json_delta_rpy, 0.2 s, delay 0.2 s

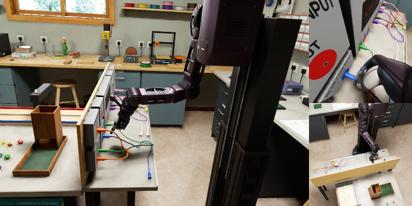R 452 -103 96, 46 41 -79, 1 -89 -46, 8, tips 12 25 105, 13 54 105, 5 37 62, -9 35 53, -18 33 49. Base. Camera 360 808 611, -9 -92 -38, -100 8 6

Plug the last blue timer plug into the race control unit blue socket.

{"arm": {"position": {"x": -23.7, "y": 7.6, "z": 9.6}, "rotation": {"roll": -1.5, "pitch": -2.6, "yaw": 7.5}, "grip": 0.14, "ring": {"ring_x": 0.0, "ring_y": -1.1, "ring_z": 1.1}}}
